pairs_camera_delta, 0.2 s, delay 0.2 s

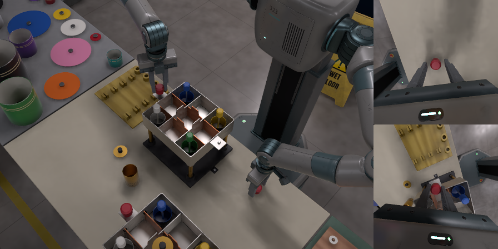R -101 -135 1392, -1 57 82, 97 -20 14, 33. L 262 235 1405, -1 57 82, -71 58 -40, 57. Base. Camera 2111, 1 -57 -82

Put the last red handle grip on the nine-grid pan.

R: position x=+0 y=+0 z=+0 grip=-10 | L: position x=+0 y=+2 z=+1 rotation rx=+0.0 ry=-0.1 rz=+0.0 grip=-34 | base forward=+0 left=+0 turn_left=+0.0
